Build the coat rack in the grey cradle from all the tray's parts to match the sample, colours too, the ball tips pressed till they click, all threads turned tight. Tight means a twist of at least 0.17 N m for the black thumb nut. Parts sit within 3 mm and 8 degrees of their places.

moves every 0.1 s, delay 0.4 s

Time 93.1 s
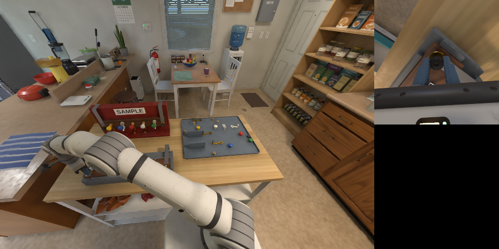C544 R366662329501600500424501565024e447573298

R500500500500562500500
R500500500500562500500
R500500500500562500500
R500500500500563500500
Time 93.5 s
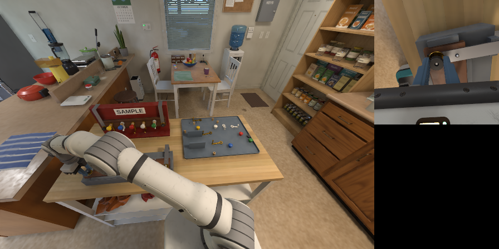C544 R365662330500600500503500600024e447573298

R500500500500563501500
R500500500500562501500
R500500500500562500500
R500500500500562500500
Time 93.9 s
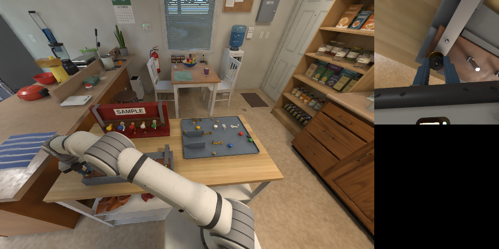C544 R366662330501600500579499561024e447573298

R500500500500562500500
R500500500500562500500
R500500500500562501500
R500500500500562501500
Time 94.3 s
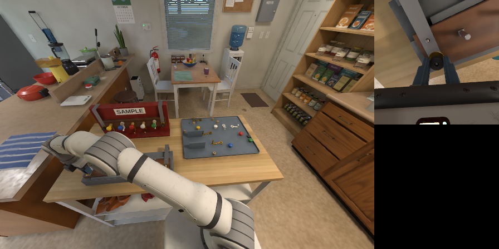C544 R366662330501600500597499477024e447573298

R500500500500549500500
R500500500500526500500
hold
hold
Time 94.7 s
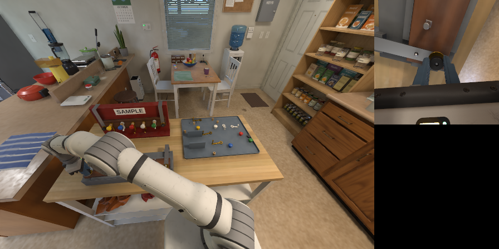C544 R366662330501600500534500406024e447573298

hold
R500500500500500500510
R500500500500500500508
hold
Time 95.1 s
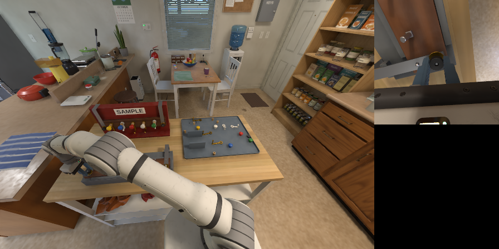C544 R366662330500600500490500401024e447573298

hold
R501500500500486500500
R500500500500463500500
R500500500500445500500
R500500500500439500500
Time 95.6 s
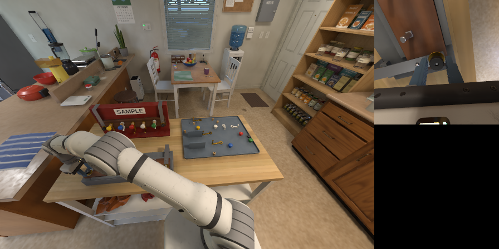C544 R366662330500600500490500401032e447573298

R500499500500438500500
R500499500500438500500
R500499500500438500500
R500500500500438500500
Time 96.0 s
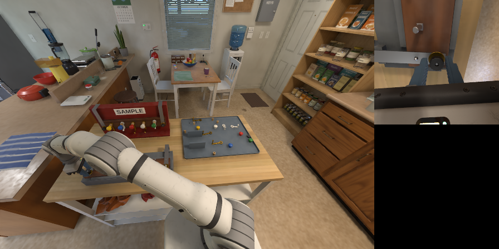C544 R366662330500600500534500406032e447573298

R500499500500438500500
R500500500500438500500
R500500499500438500500
R500500499500438500500
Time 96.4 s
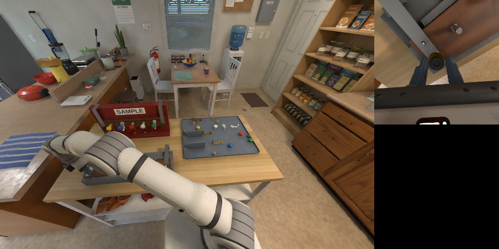C544 R366662330500600500590500456032e447573298

R500499499500438500500
R500499500500438500500
R500500500501438500500
R500500500501438500500
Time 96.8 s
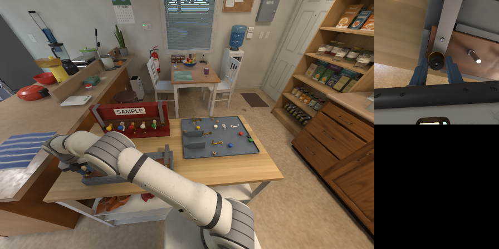C544 R366662330500600500586500551032e447573298

R500500500500438500500
R500500500500438500500
R501500500500438500500
R501499499500438500500
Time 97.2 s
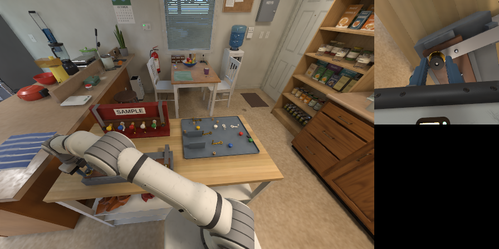C544 R366662329500600500514500599032e447573298

R500499500500438500500
R500500500500438500500
R500500500500438500500
R500500500501438500500
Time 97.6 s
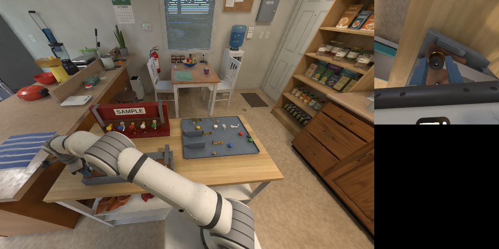C544 R366662329500600500433500574032e447573298

R500500500501438500500
R500500500500437500500
R500500500500451500500
R501500500500475500500
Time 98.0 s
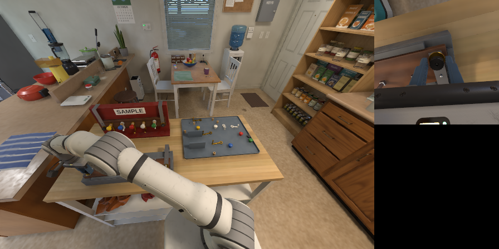C544 R366662329501600499400501495032e447573298

R501500500500493500500
R500499500
hold
R500500500500500500495
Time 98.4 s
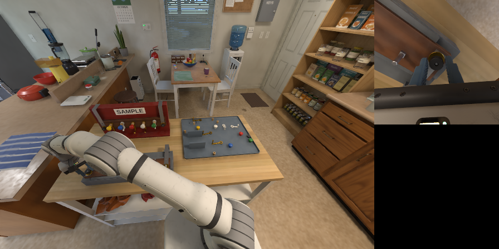C544 R366662329501600500437500423032e447573298

hold
R500500500500500500495
R500500500500500500495
R500500500500500500495
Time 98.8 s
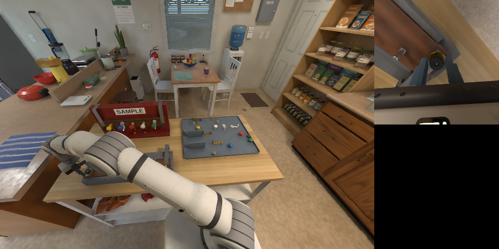C544 R366662329501600500442500419032e447573298

hold
R500500500500500500495
R500500500500500500504
R500500500500513500500
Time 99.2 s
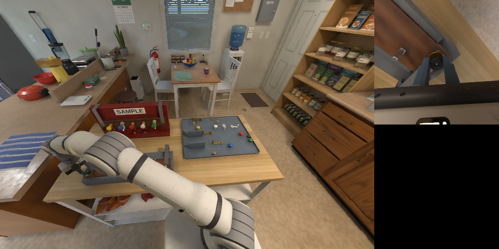C544 R366662329501600500442500419023e447573298

R500500500500537500500
R500500500500555500500
R500500500500561500500
R500500500500562500500
R500500500500562500500
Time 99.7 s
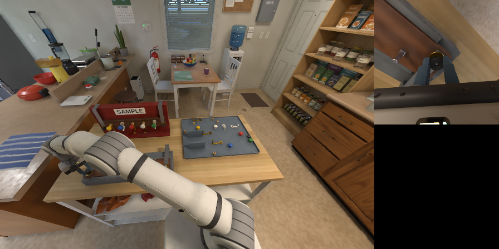C544 R366662329501600500432501427022e447573298

R500500500500562500500
R500500500500562500500
R500500500500562501500
R500500500500562501500
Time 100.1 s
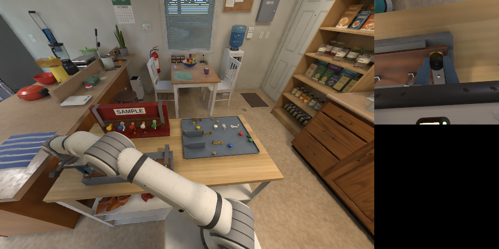C544 R366662329501600500400501493022e447573298

R500500500500562500500
R500500500500563500500
R500500500500563500500
R500500500500562500500
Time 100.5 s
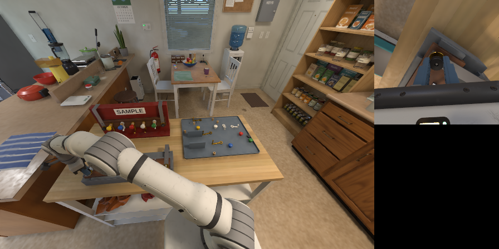C544 R366662329500600500440500580022e447573298

R500500500500562500500
R500500500500562500500
R500500500500562500500
R500500500500562500500
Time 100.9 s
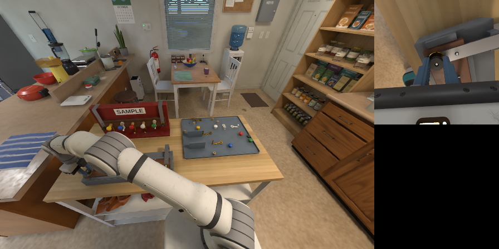C544 R365662330501600500525500597022e447573298

R500500500500562500500
R500500500500562500500
R500500500500562500500
R500500500500562500500
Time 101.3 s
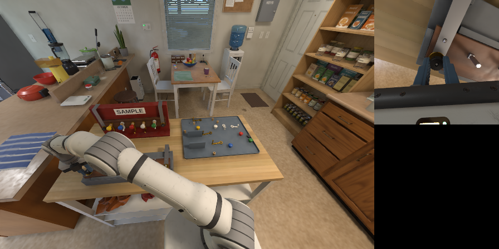C544 R365662330501600500585499552022e447573298

R500500500500562500500
R500500500500563500500
R500500500500563500500
R500500500500562500500
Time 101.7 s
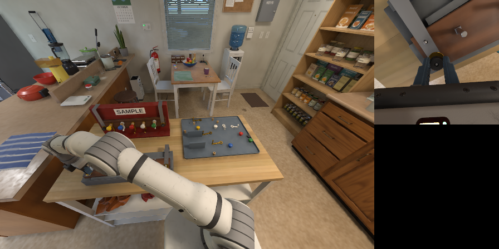C544 R366662330501600500590499457022e447573298

R500500500500549500500
R500500500500525500500
R500500500500507500500
hold
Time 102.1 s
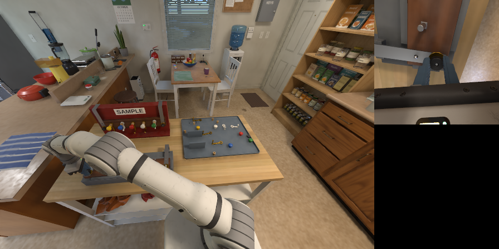C544 R366662330501600500534500406022e447573298

hold
R500500500500500500510
hold
hold
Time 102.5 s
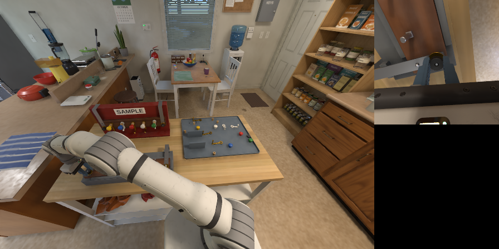C544 R366662330501600500490500400022e447573298

hold
R500500500500487500500
R500500500500463500500
R500500500500445500500
R500499500500439500500
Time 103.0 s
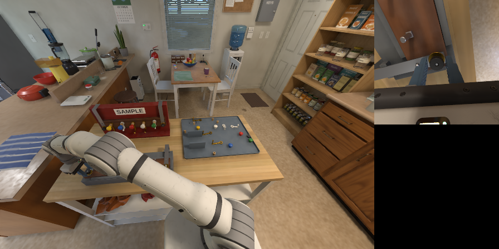C544 R366662330501600500490500401032e447573298

R500499500500438500500
R500499500500438500500
R500500500500438500500
R500500500500438500500
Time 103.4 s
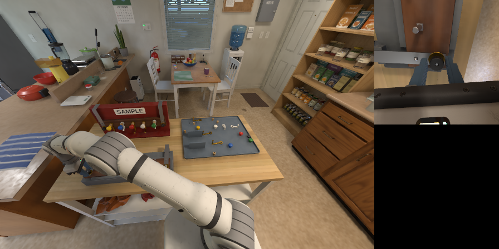C544 R366663330501600500523500403032e447573298

R500500500500438500500
R500499500500438500500
R500499499500438500500
R500500499500438500500
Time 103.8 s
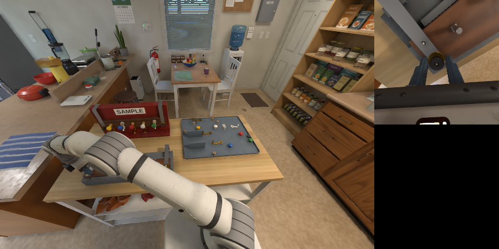C544 R366662330501600500590499456032e447573298

R500500499500438500500
R500500500500438500500
R500500500500438500500
R500500500500438500500
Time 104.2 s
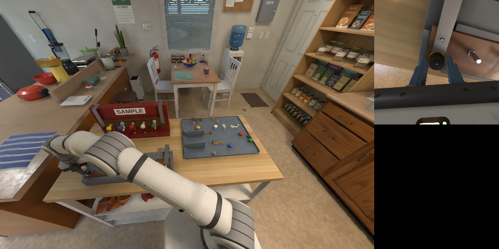C544 R366662330500600500591500542032e447573298

R500500500500438500500
R500499500501438500500
R501500500501438500500
R501500499500438500500
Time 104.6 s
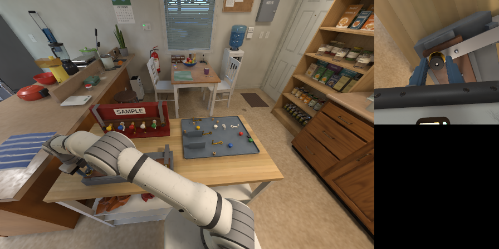C544 R365662329500600500515500599032e447573298

R500500500500438500500
R500499500500438500500
R500499500500438500500
R500500500500438500500
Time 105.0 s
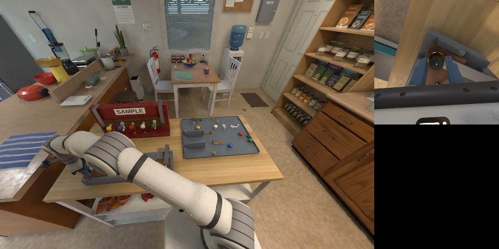C544 R365662329500600500441500581032e447573298

R500500500500438500500
R501500500500437500500
R500500500500451500500
R500500500500475501500
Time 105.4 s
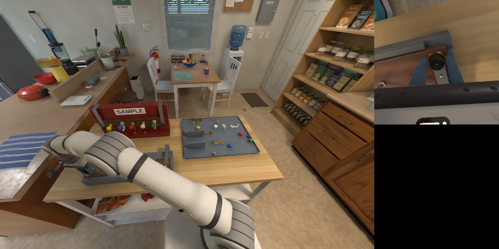C544 R366662329501600500400501506032e447573298

hold
R501499500500499500500
hold
hold
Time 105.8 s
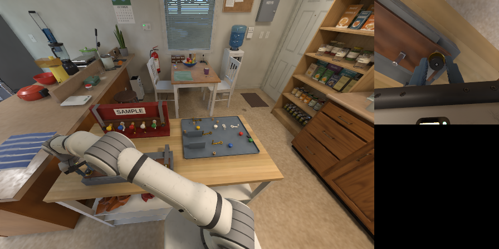C544 R366662329501600500437500423032e447573298

R500500500500500500495
hold
R500500500500500500495
R500500500500500500495
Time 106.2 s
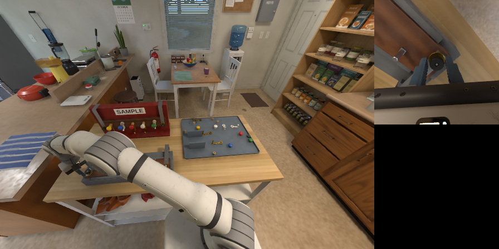C544 R366662329501600500442500419032e447573298

hold
R500500500500500500495
hold
R500500500500501500495
hold
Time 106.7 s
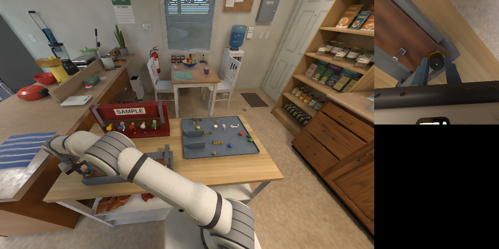C544 R366662329501600500442500419027e447573298

R500500500500500500495
R500500500500500500504
hold
R500500500500513500500
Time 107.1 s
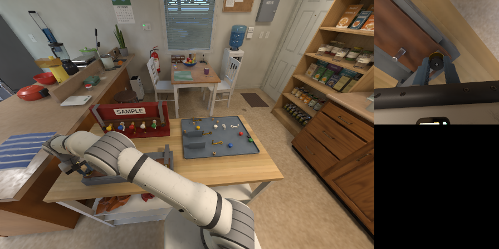C544 R366662329501600500442500419024e447573298

R500500500500536500500
R500500500500555500500
R500500500500561500500
R500500500500562500500
R500500500500562500500
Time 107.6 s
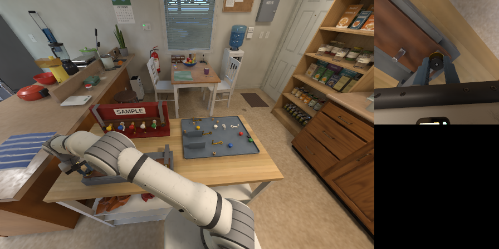C544 R366662329501600500437500423024e447573298

R500500500500562500500
R500500500500562500500
R500500500500562500500
R500500500500562500500
